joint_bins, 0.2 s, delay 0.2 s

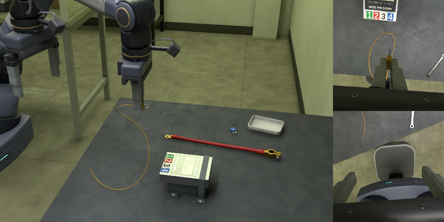R joints -43 29 6 79 -16 88 52, 375 46 343, 0 0 -100, 0 -100 0, 110. L joints -8 35 3 68 -22 82 31, 553 190 262, 0 0 -100, 28 -96 0, 7. Torso joints 533. Base. Camera 1039 -595 746, -40 78 -48, 89 46 0

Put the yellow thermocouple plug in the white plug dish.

128 128 128 129 128 126 128 255 128 128 127 129 128 126 128 0 143 128 128 128
